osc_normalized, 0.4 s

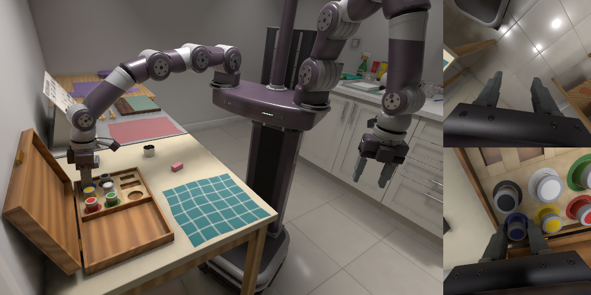R 637 -309 42, 11 -5 -99, 45 89 0, 38. L 218 427 169, -1 0 -100, -29 96 0, 54. Base. Camera 909 404 532, -73 -50 -47, -59 80 6

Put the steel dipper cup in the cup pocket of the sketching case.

[-0.002, -0.004, 0.081, 0.000, 0.000, 0.000, 0.03, 0.000, 0.000, 0.000, 0.000, 0.000, 0.000, -0.15, 0.000, 0.000, 0.000]
